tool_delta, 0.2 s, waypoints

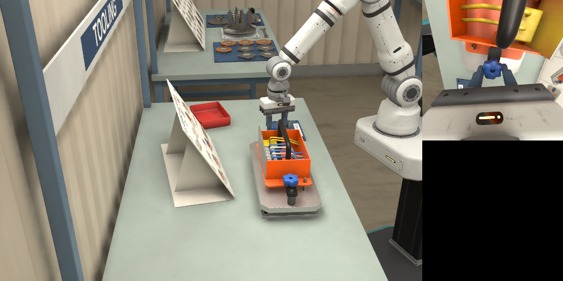R 202 787 1543, 0 100 0, -96 -1 -28, 41. Camera 905, -1 47 88, 100 3 0

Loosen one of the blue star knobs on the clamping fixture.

R500499499500500486460
